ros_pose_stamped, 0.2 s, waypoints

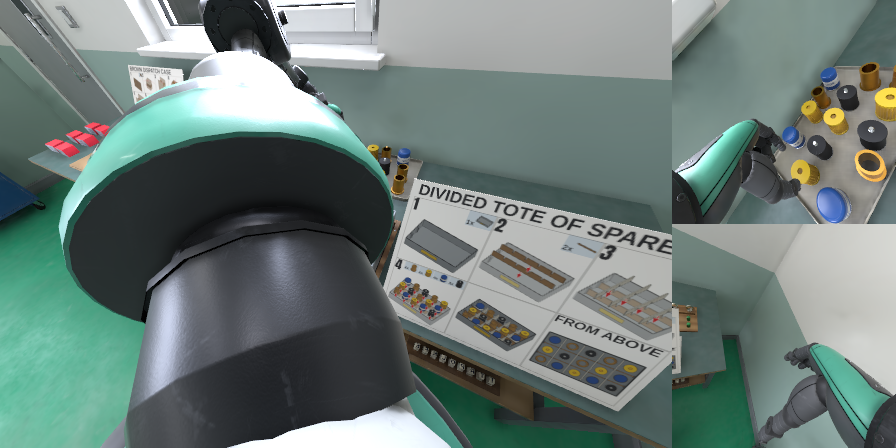R 418 -309 527, 0 0 -100, 100 0 0, 96, tips 15 -12 123, 21 106 124, 4 106 125, -13 107 122, -28 104 102. L 272 797 122, -1 0 -100, -94 -33 1, 30, tips 15 -16 125, 15 -78 125, 6 -43 74, -10 -40 66, -21 -39 59. Base. Head 71 48. Camera 63 75 532, 15 63 -76, 94 -33 -8
right_pose: {position: {x: 0.4184, y: -0.3094, z: 0.5267}, orientation: {x: 0.706, y: 0.708, z: 0.000, w: 0.003}}
right_gripper: {position: 0.0960}
right_thumb: {thumb_x: 0.0150, thumb_y: -0.0120, thumb_z: 0.1231}
right_index: {index_x: 0.0211, index_y: 0.1056, index_z: 0.1242}
right_middle: {middle_x: 0.0040, middle_y: 0.1063, middle_z: 0.1253}
right_ring: {ring_x: -0.0125, ring_y: 0.1067, ring_z: 0.1216}
right_little: {little_x: -0.0281, little_y: 0.1044, little_z: 0.1022}
left_pose: {position: {x: 0.2722, y: 0.7973, z: 0.1219}, orientation: {x: 0.815, y: -0.580, z: -0.002, w: 0.004}}
left_gripper: {position: 0.0297}
left_thumb: {thumb_x: 0.0154, thumb_y: -0.0158, thumb_z: 0.1249}
left_index: {index_x: 0.0148, index_y: -0.0778, index_z: 0.1254}
left_middle: {middle_x: 0.0061, middle_y: -0.0432, middle_z: 0.0738}
left_ring: {ring_x: -0.0096, ring_y: -0.0400, ring_z: 0.0656}
left_little: {little_x: -0.0214, little_y: -0.0391, little_z: 0.0591}
base: {forward: 0.0000, left: 0.0000, turn_left: 0.000}
head: {pan: 1.234, tilt: 0.844}

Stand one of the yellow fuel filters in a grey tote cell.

right_pose: {position: {x: 0.4176, y: -0.3101, z: 0.5268}, orientation: {x: 0.706, y: 0.708, z: 0.000, w: 0.003}}
right_thumb: {thumb_x: 0.0149, thumb_y: -0.0120, thumb_z: 0.1231}
left_pose: {position: {x: 0.2750, y: 0.8014, z: 0.1115}, orientation: {x: 0.815, y: -0.579, z: -0.002, w: -0.002}}
left_gripper: {position: 0.0301}
left_index: {index_x: 0.0147, index_y: -0.0775, index_z: 0.1254}
left_middle: {middle_x: 0.0061, middle_y: -0.0438, middle_z: 0.0733}
left_ring: {ring_x: -0.0097, ring_y: -0.0402, ring_z: 0.0656}
left_little: {little_x: -0.0208, little_y: -0.0387, little_z: 0.0598}
